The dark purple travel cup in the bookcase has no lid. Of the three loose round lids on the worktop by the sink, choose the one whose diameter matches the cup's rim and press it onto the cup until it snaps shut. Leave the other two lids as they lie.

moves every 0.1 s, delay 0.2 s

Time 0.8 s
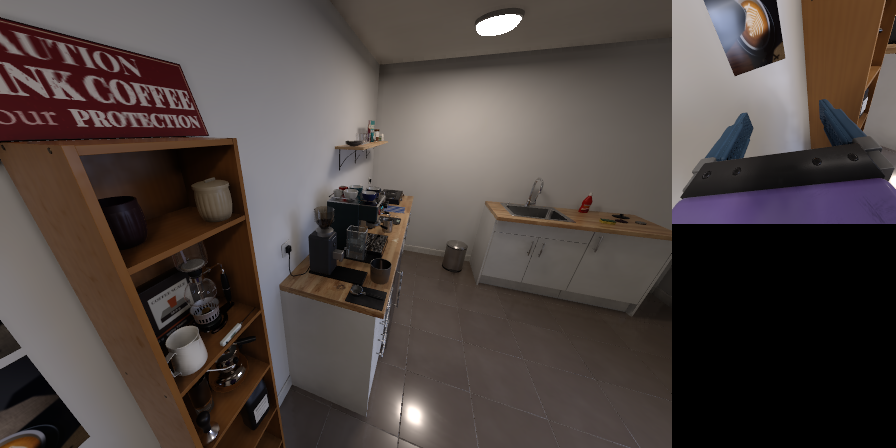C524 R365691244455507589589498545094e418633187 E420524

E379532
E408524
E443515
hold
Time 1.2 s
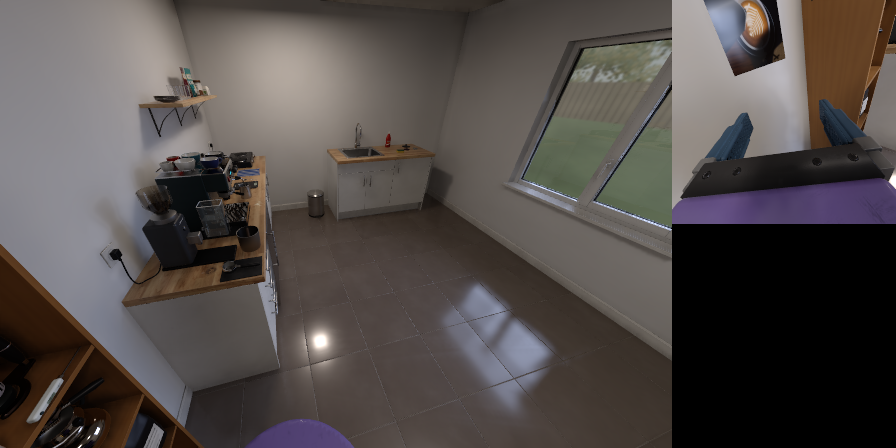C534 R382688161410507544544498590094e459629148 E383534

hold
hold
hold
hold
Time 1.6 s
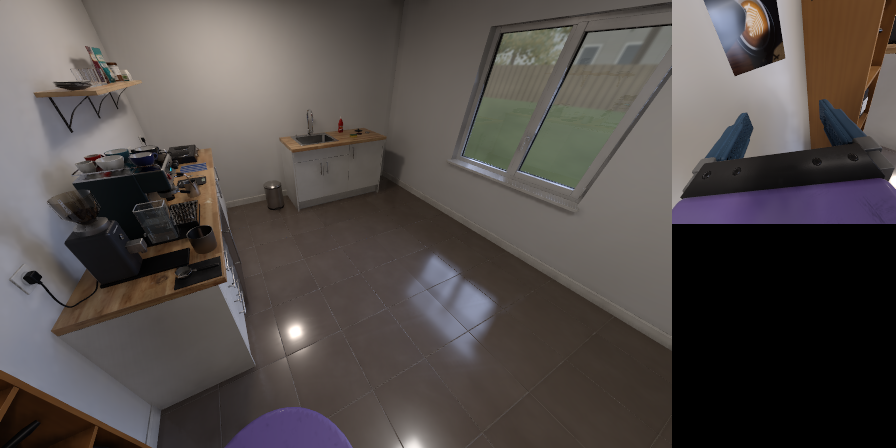C535 R389687151407507535535498594094e467629144 E377535

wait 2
E508500
E526501
E550502
E577502
E602503
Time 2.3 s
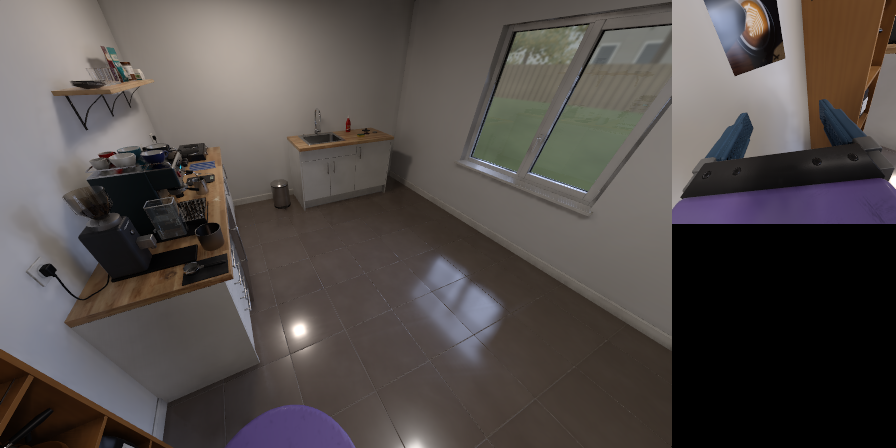C536 R385687157409507540540498591094e462629146 E380536

E625503
E644504
E659504
E669505
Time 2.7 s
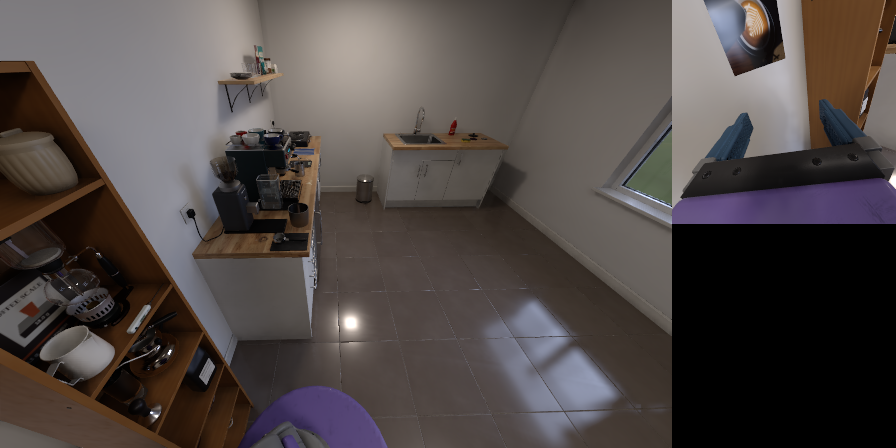C536 R364687225442507581581498558094e425628176 E411536

E674505
E674505
E668505
E658504
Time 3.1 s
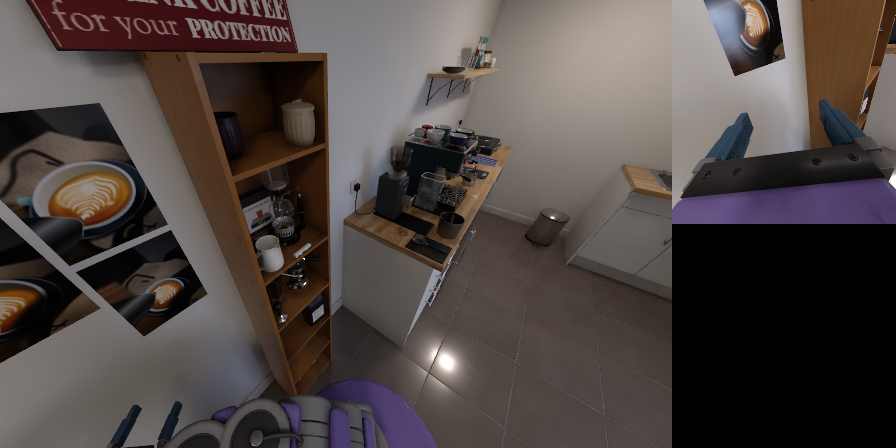C538 R397686317513507599599498488094e409628239 E454538

E642504
E622503
E598503
E572502
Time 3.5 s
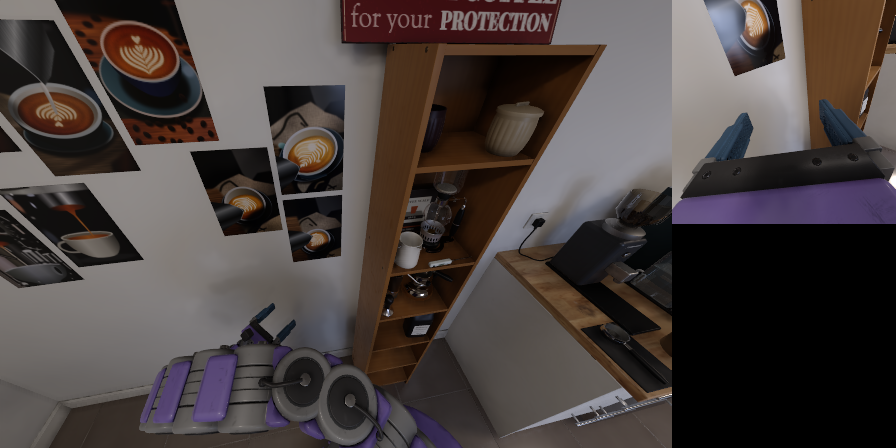C539 R462686358565507576576498435094e430628287 E487539

E544501
hold
hold
hold
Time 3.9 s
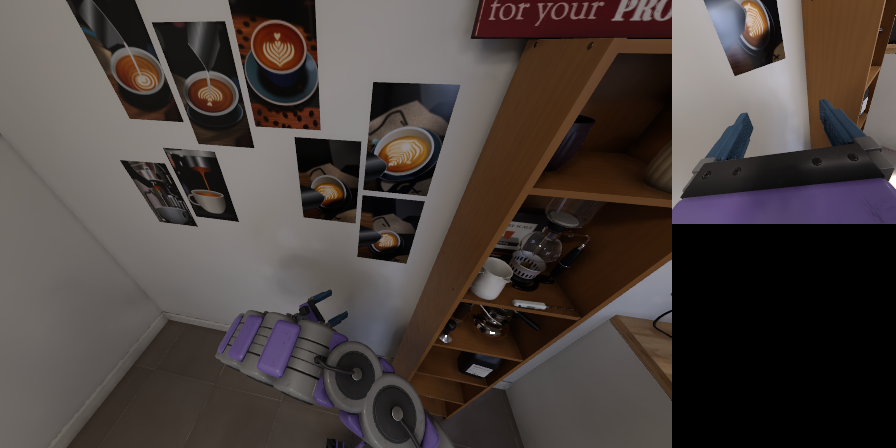C539 R504686363585507552552498415094e451627305 E505539

hold
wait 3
B498497500
B494491499
B488484497
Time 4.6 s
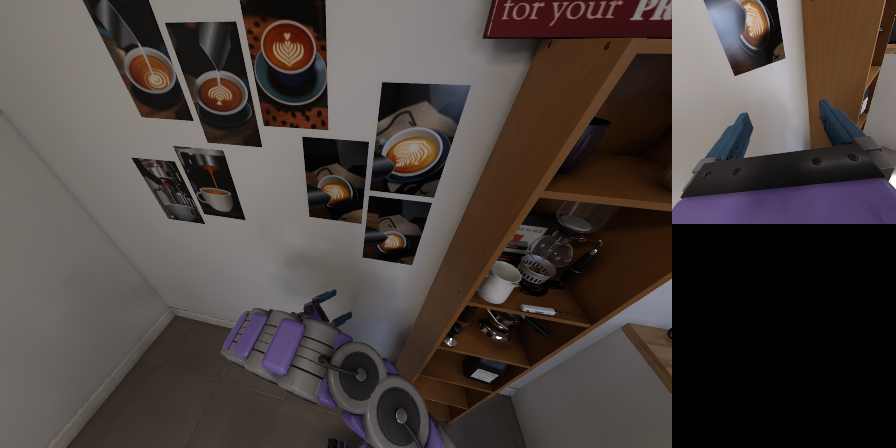C539 R505686363586507551551498414094e452627305 E506539

B483477496
B478470496
B473464495
B469459494
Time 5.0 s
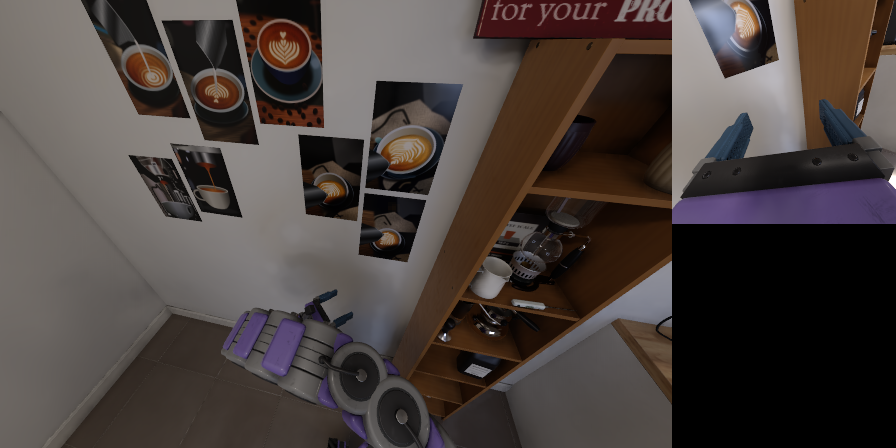C539 R508685363586507551551498414094e456627304 E506539

B466454493
B463451493
B460448492
B459446492
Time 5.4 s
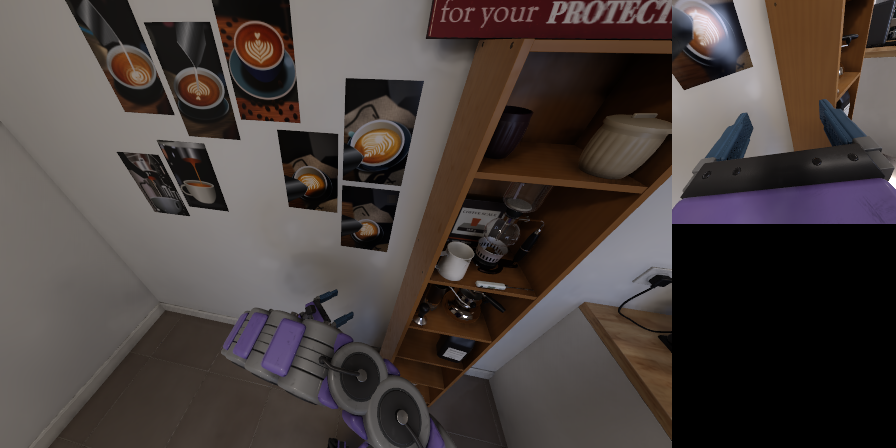C539 R507685363586507551551498414094e457627303 E506539

B458444492
B458444492
B459445492
B461448492
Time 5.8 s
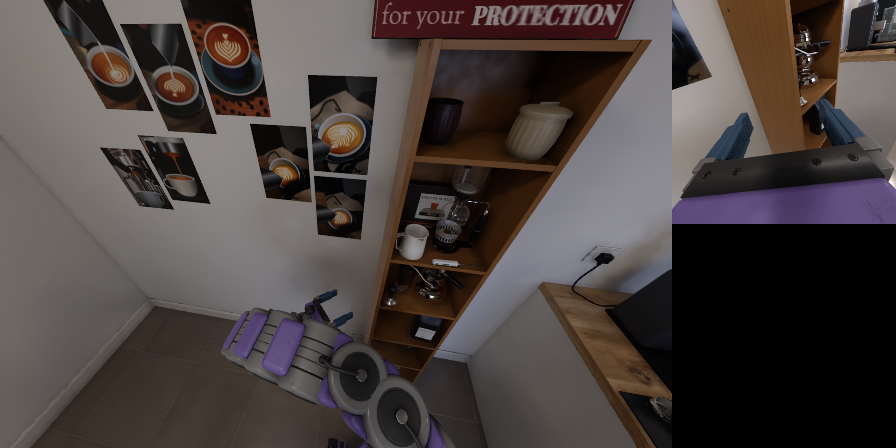C539 R506685363586507551551498414094e456627303 E506539

B463451492
B465454493
B469458494
B473464495
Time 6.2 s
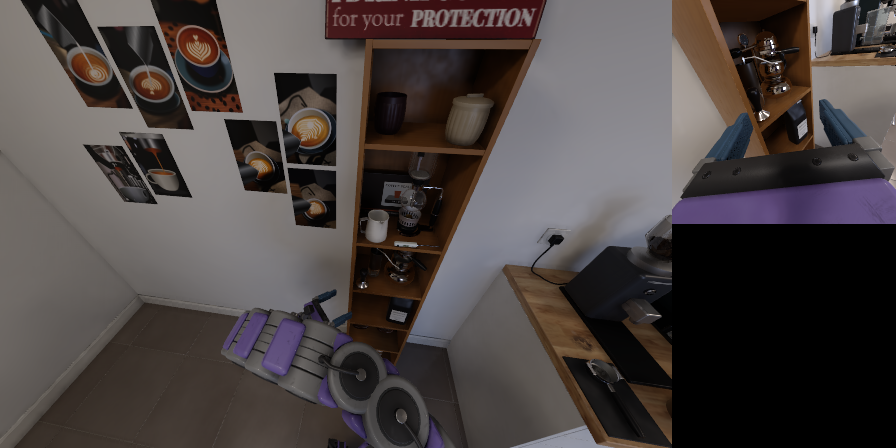C539 R505686363586507551551498414094e453627304 E506539

B477470495
B482476496
B488483498
B493491499
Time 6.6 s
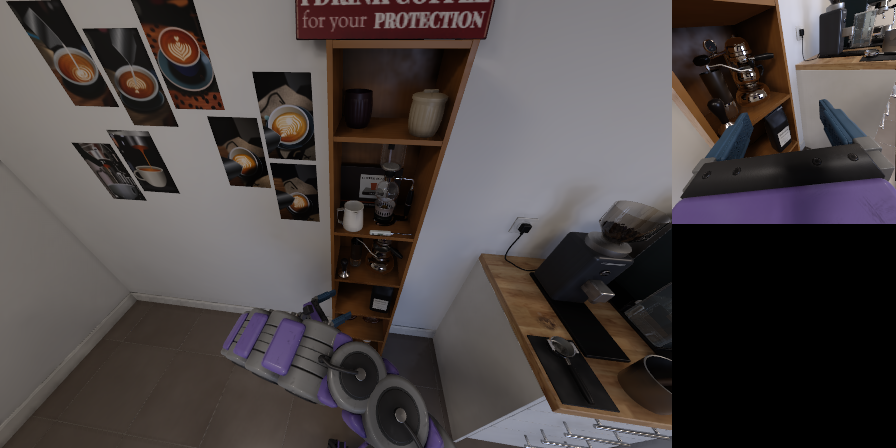C539 R504686363586507551551498414094e450628306 E506539

hold
hold
hold
hold
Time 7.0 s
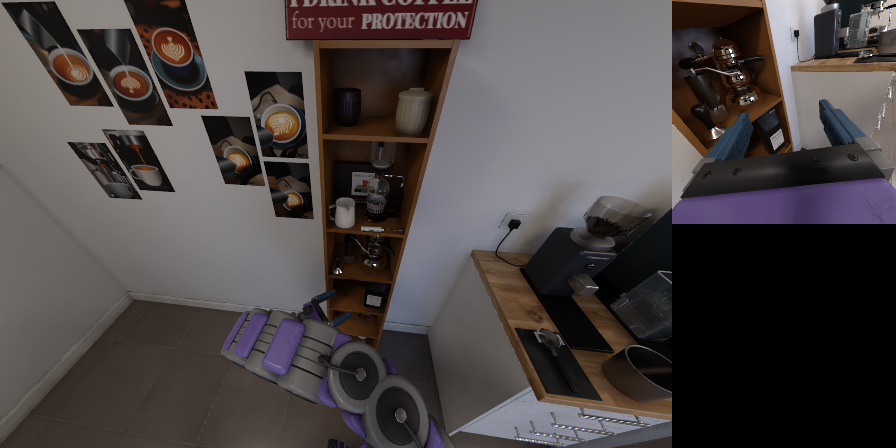C539 R504686363586507551551498414094e450628306 E506539

hold
hold
R502497499
R501494499e500496501
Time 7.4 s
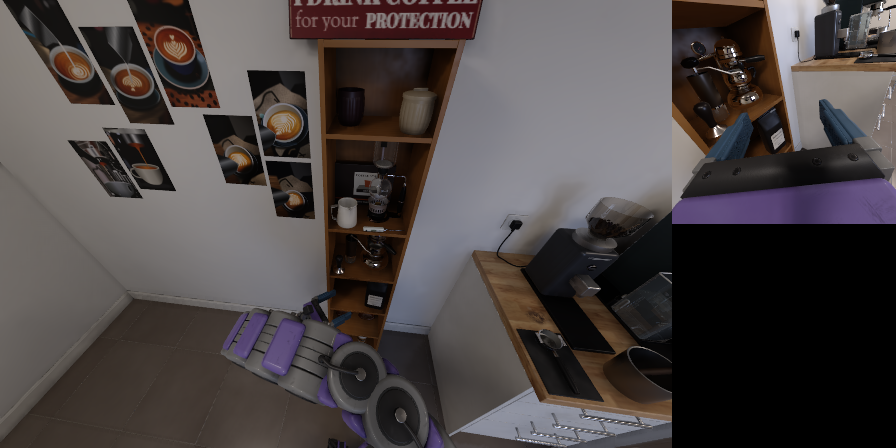C539 R505686363586507551551498414094e452627306 E506539

R501488499e500491501
R501482499e500485501
R501477499e499480501
R501473499e499477500
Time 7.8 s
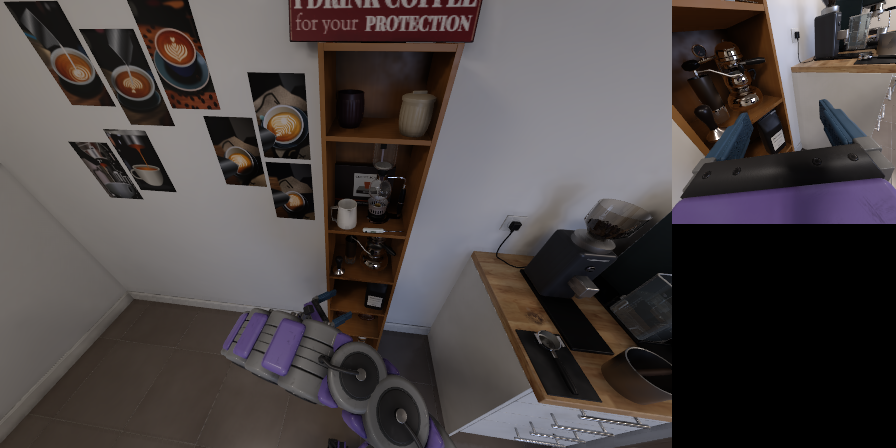C539 R505685363586507551551498414094e452627306 E506539

R500476498e499480500
R500479499e499482501
R501481499e500483502
R501480499e500483501
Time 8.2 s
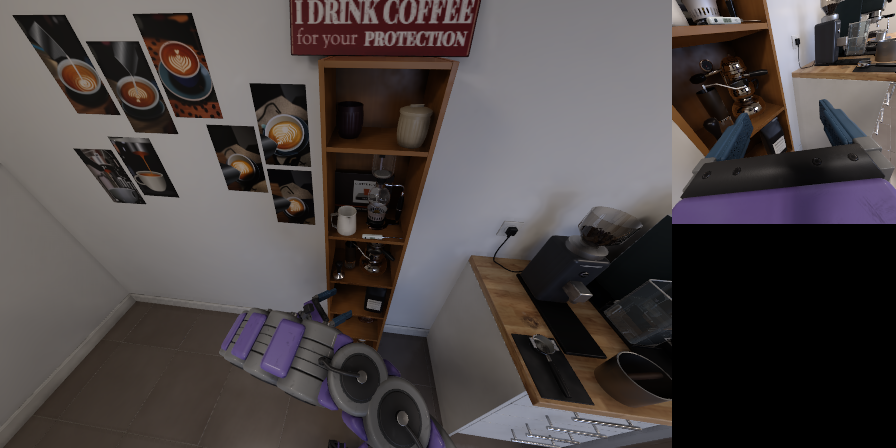C539 R505684363586507551551498414094e451625305 E506539

R501480499e500483501
R501481499e500484501
R501481499e499483502
R501480498e499483502
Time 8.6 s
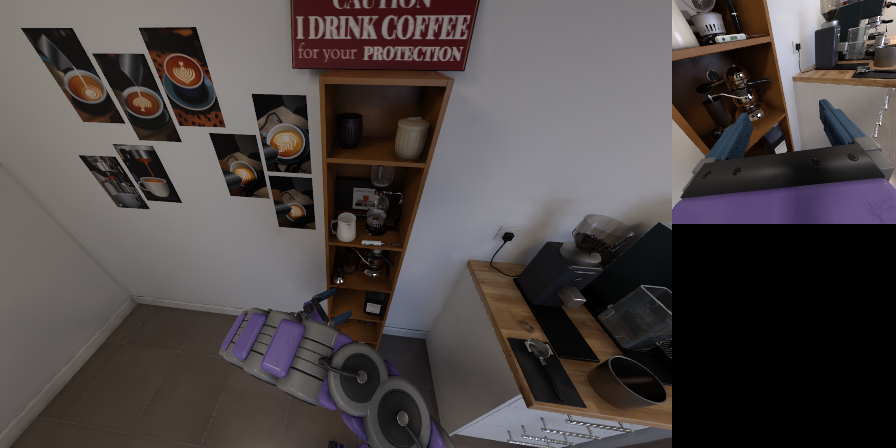C539 R505684363586507551551498414094e451626305 E506539

R501479498e500482501
R501479499e500481502
R501477499e500480501
R501477499e500480501
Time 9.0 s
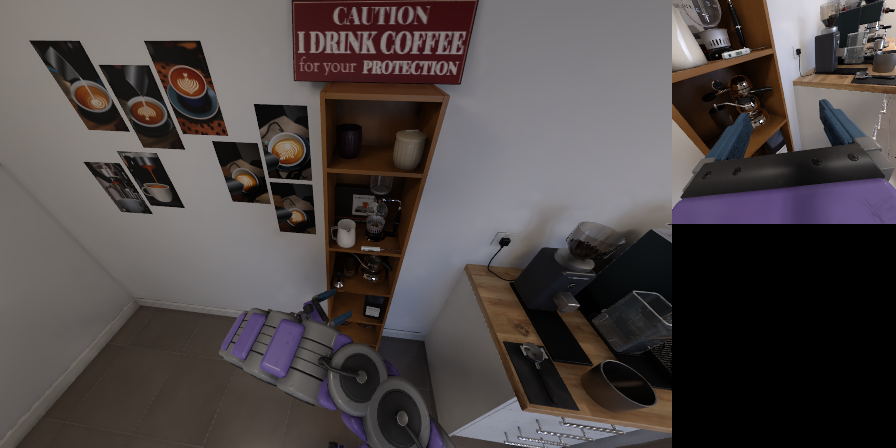C539 R505684363586507551551498414094e452625305 E506539

R501479499e500482502
R501483499e500485503
R501489498e500491503
hold
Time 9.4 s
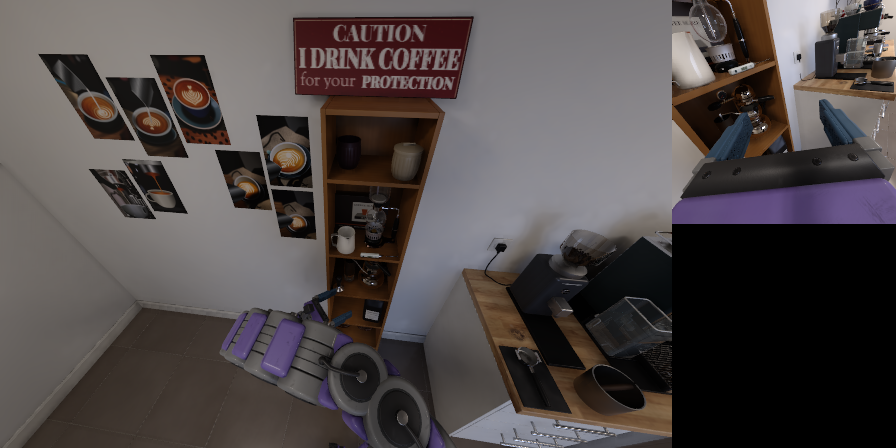C539 R505684363586507551551498414094e452626306 E506539

hold
hold
R501497499
hold
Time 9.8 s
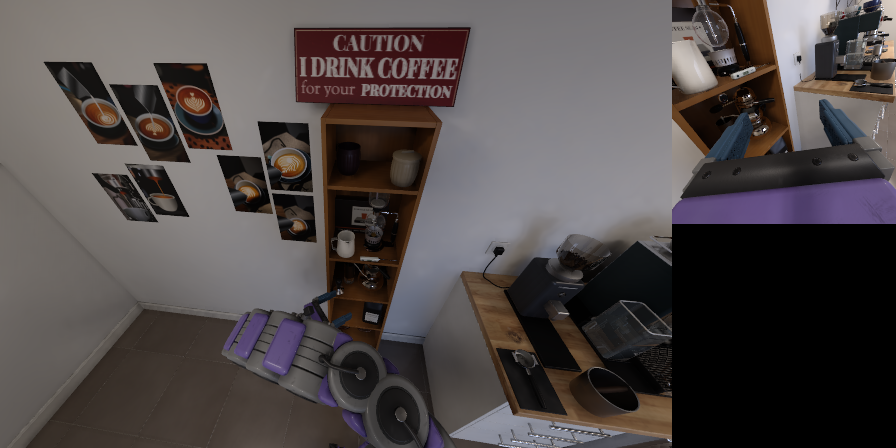C539 R505686363586507551551498414094e452628306 E506539

hold
hold
Re495500505
hold
Re495500506
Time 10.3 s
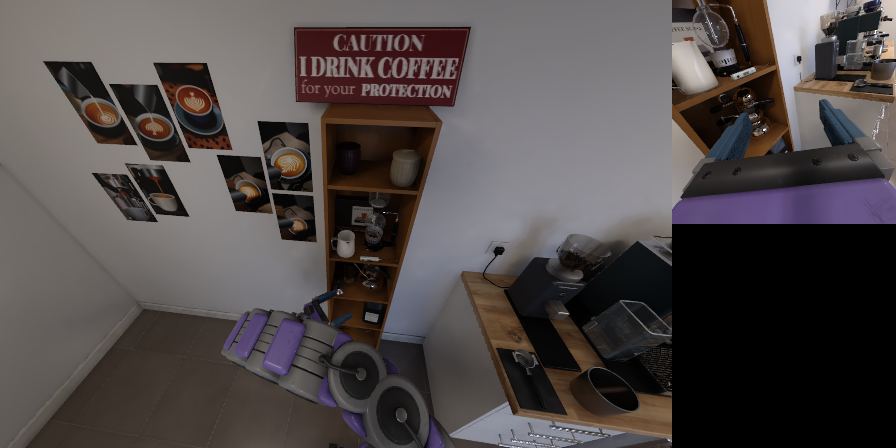C539 R505686363586507551551498414094e452628306 E506539

hold
Re497500505
hold
Re497499506
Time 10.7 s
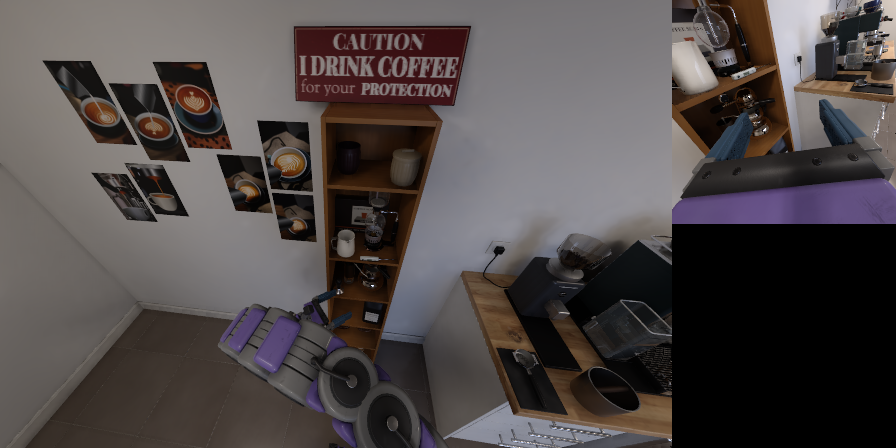C539 R505685363586507551551498414094e450626308 E506539

hold
hold
R502494501500499500500
R502486503500497500500
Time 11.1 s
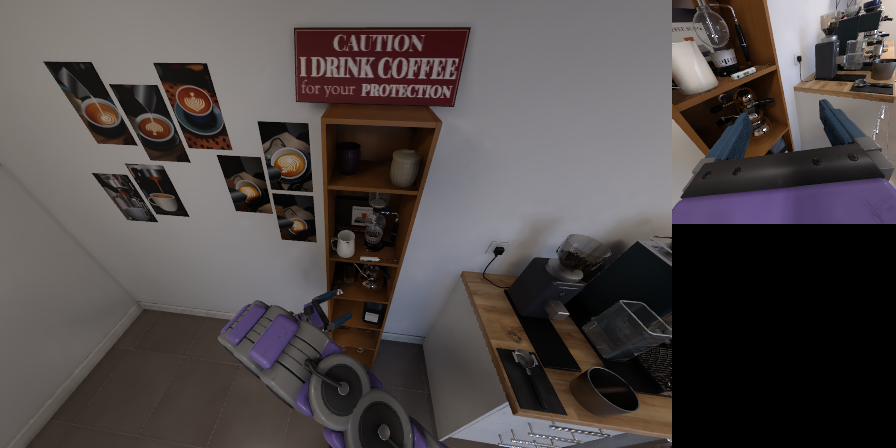C539 R505686363586507551551498414094e450627309 E506539

R502474507500493501500
R501462512500490501500
R501452515500488500500
R502449516500487500500
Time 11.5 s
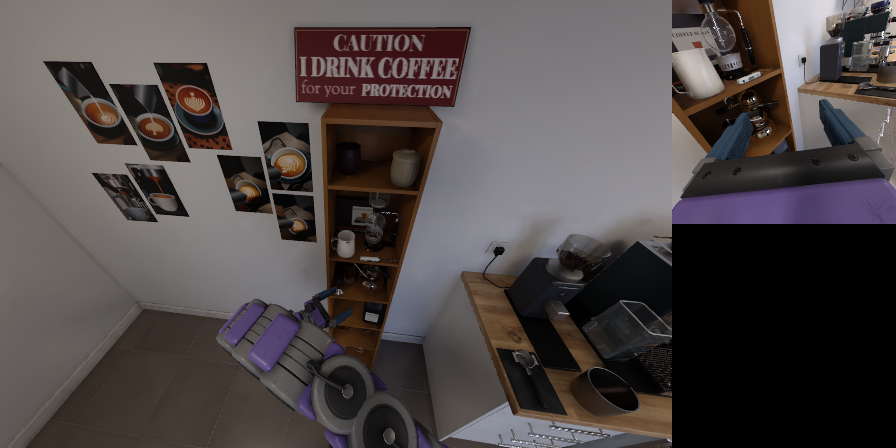C539 R506681365583508556556498417094e451621307 E506539

R502447517500487501500
R501446517500486501500
R502446516500486500500
R500447516500486500500e526454490
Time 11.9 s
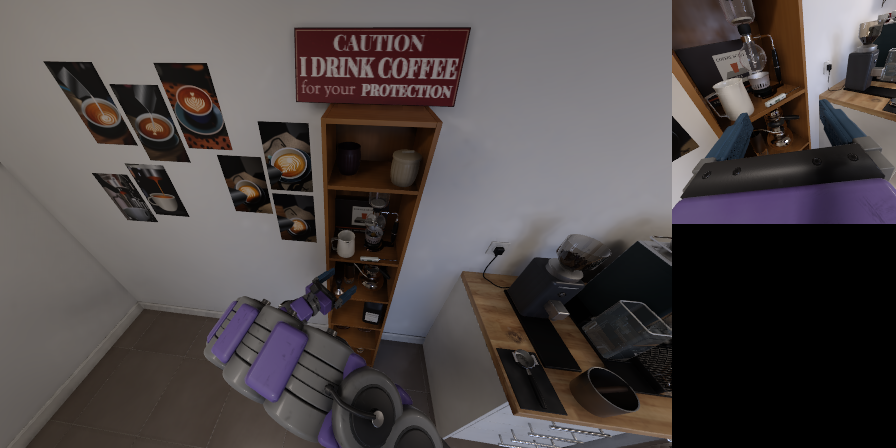C539 R506657374568509573573499432094e458598296 E506539

R501447516499487500500
R500448517499487501500
R501446516500486501500
R501447515500486501500e519476479
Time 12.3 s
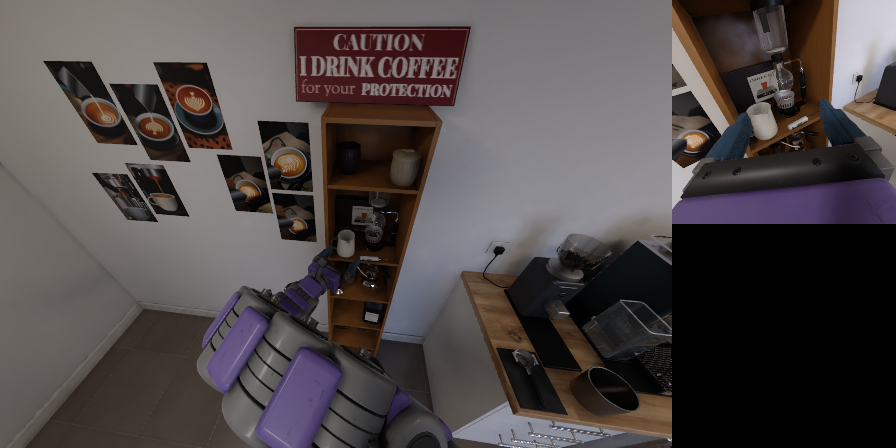C539 R506634382551511585586498449094e468579289 E506539

R501448515500486500500e524471487
R500447516500486501500e531463495
R501448515500486501500e539457500
R501447515500486501500e545455503
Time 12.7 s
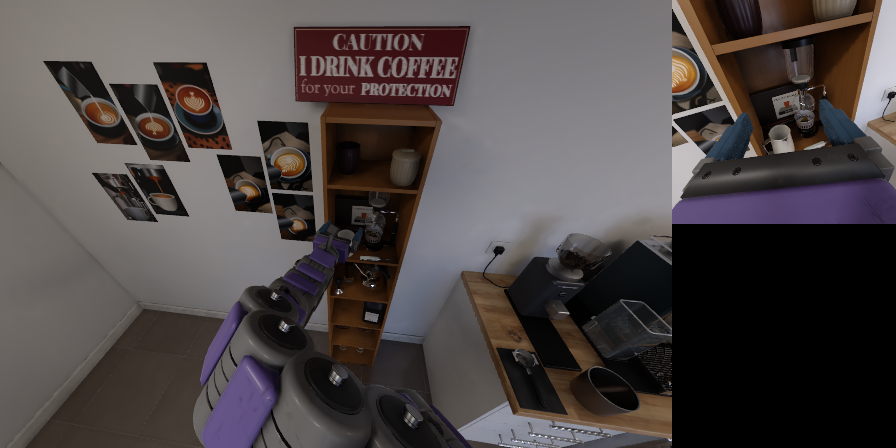C539 R506611389532511594595499468094e479566283 E506539

R500448514500486501500e545459503
R500451513500486501500
R501459510500489500500
R501471507500492500500
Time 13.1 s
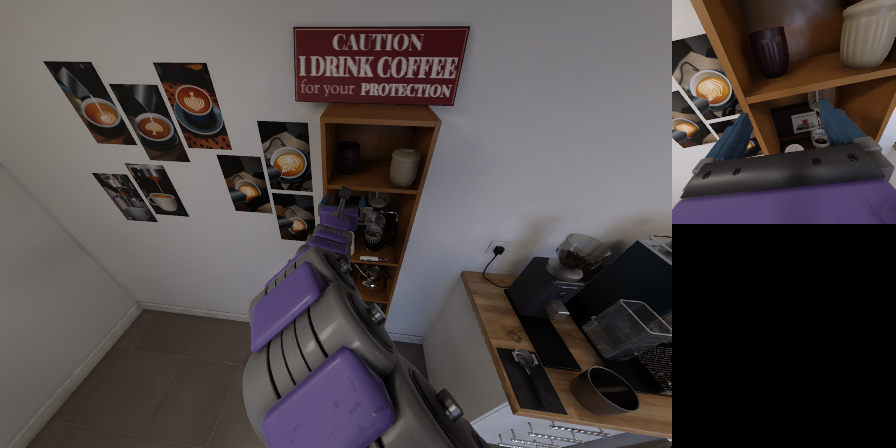C539 R505589397513512598599500487094e499548283 E506539

R500484504
R500493501501498501500
hold
hold
